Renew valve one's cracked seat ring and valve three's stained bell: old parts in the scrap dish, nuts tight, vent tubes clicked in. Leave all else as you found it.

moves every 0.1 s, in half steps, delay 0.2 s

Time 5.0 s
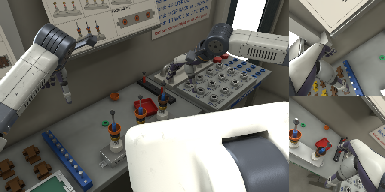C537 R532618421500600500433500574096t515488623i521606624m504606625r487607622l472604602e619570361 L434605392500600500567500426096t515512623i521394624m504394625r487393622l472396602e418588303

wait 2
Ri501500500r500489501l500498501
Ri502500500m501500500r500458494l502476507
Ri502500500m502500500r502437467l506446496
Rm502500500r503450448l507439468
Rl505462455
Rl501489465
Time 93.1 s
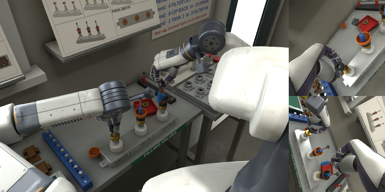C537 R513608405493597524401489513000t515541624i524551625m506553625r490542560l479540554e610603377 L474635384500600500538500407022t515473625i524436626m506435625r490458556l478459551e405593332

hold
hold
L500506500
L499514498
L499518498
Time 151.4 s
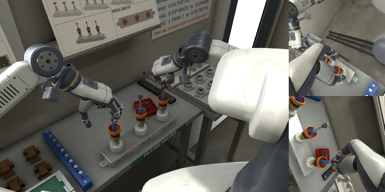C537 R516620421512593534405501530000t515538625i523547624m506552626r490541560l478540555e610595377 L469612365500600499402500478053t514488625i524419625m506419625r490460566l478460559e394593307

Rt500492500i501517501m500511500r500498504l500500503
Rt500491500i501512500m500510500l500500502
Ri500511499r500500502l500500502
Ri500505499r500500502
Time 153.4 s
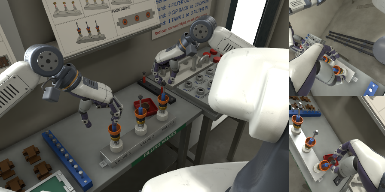C537 R517615422500600500405500530020t515529624i524565625m506564626r490540566l479539559e606596378 L469611365500600499402499478053t514488625i524419625m506419625r490460566l478460559e394592307

Rt500505500i500494500m500494500
Rt500505500i500494500m500494500
Rt500504500i500494500m500494500
Rt500504500i500494500m500494500
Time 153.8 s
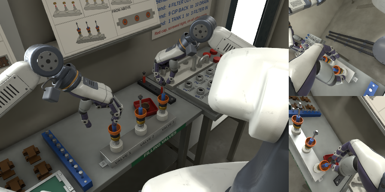C537 R517616422500600500405500530010t515534624i524559626m506558626r490540566l479539559e606596378 L469612365500600499402499479053t514488625i524419625m506419625r490460566l478460559e394592307

Rt500505500i500494500m500495500
Rt500503500
Rt500504498i499497498m500498498l500500499
Rt500505497m500498497r500500497l500500498
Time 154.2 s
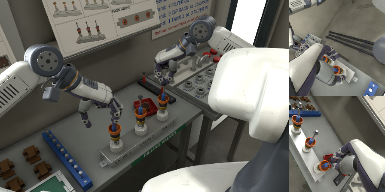C537 R517616422500600500405500530000t515538625i525553626m506552626r490540566l479539559e606596378 L469612365500600499402500478053t514488625i524419625m506419625r490460566l478460559e394592307

R500506500t501508498i499496499m500495498l500500497
R500514500r500500497
R500520500i499494499r500500497l500500498
R502528501l500501498
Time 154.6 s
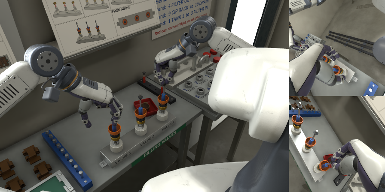C537 R516616422500600500405500530000t515539624i525552626m506551626r490540563l479539557e606597378 L469612365500600499402500478053t514488625i524419625m506419625r490460566l478460559e394592307

R502536501t501507498i498495498r500501498
R501542504r500501498l500501498
R502546506
Re508510500
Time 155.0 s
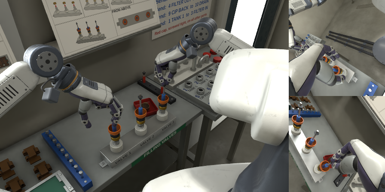C537 R516617422499600501405498530000t515538625i524551626m506549625r490541560l478540555e606598378 L469611364500600500402500478053t514488625i524419625m506419625r490460566l478460559e394592307

R502536499
R502522501
R502510499
R502498499
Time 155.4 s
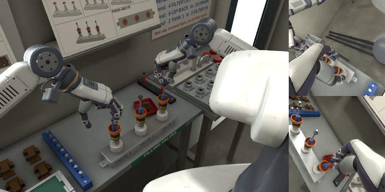C537 R516617422499600502405498530000t514539625i524551626m506549625r490541559l478541554e607597378 L469611364500600500402500478053t514488625i524419625m506419625r490460566l478460559e394593307

R502492499
Rt501507498
hold
Rt501506498m500496497
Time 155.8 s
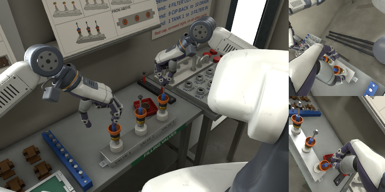C537 R517616422500600500405500530000t515539625i525552626m506550626r490541559l478541554e606596378 L469612365500600499402500478053t514488625i524419625m506419625r490460566l478460559e394593307

hold
hold
R499498498
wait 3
Rt500503499i499496499m500497499
R501494498t500501500i500499500m500499500
R501492498t500498500i500502500m500502500
Rt500496500i500504500m500504499
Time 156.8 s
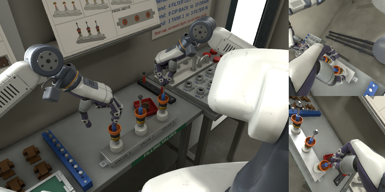C537 R517616423500600500405500530000t515539624i525553626m507551626r490541559l478541554e606596378 L469612365500600499402499479053t514488625i524419625m506419625r490460566l478460559e394593307

Rt500492500i500509499m500511499r500500501l500500501
Rt500491500i501515498m500515499r500500502l500500502
Ri499512498m500510500l500500503
Ri499505499r500500502l500500502
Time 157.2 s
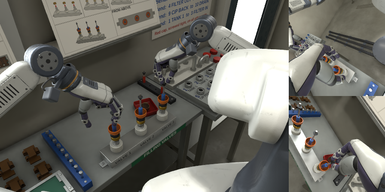C537 R517615422500600500405500530009t515533625i525557627m507558626r490541560l478541554e606596378 L469611365500600499402500478053t514488625i524419625m506419625r490460566l478460559e394593307

Rr500500502l500500502
R500500500m500499500
R500496500r500500502l500500501
R500490500r500500502l500500501
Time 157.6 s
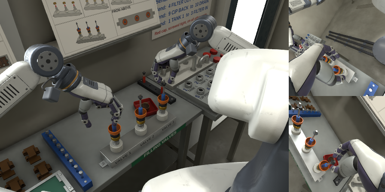C537 R517615422500600500405500530022t515529624i524565625m507565626r490541563l478541557e606596378 L469612365500600499402499478053t514488625i524419625m506419625r490460566l478460559e394593307

R503484497t500491500i500509501m500510500
R515482489t500487500i500513501m500514500r500499502l501498502
R533480477i500511500
R555474466l501499501
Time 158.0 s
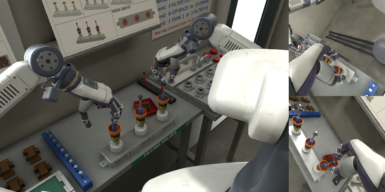C537 R517613422500600500405500530031t515524625i524570626m507570626r490541565l478540558e606595378 L469612365500600499402500478053t514488625i524419625m506419625r490460566l478460559e394593307

R567468459
R570466455
R563468460
R547476469
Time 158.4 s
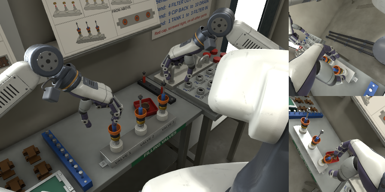C537 R528607415500600501405500530048t515516624i524578625m507579626r490540566l479539560e616594375 L469612365500600499402500478053t514488625i524419625m506419625r490460566l478460559e394593307

R528486481
R510494493
hold
R500500500
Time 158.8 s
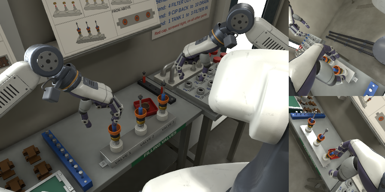C537 R537603409500600500405500530048t515516624i524578625m507579626r490540566l479539560e625593372 L469612365500600499402500478053t514488625i524419625m506419625r490460566l478460559e394593307

hold
hold
hold
hold
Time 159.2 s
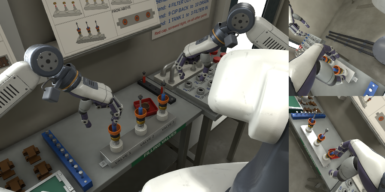C537 R537603409500600500405500530048t515516624i524578625m507579626r490540566l479539560e625593372 L469612365500600499402499478053t514488625i524419625m506419625r490460566l478460559e394593307

hold
hold
hold
hold
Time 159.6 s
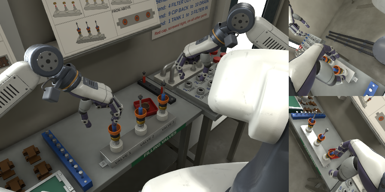C537 R537603409500600500405500530048t515516624i524578625m507579626r490540566l479539560e625593372 L469612365500600499402500478053t514488625i524419625m506419625r490460566l478460559e394593307

done
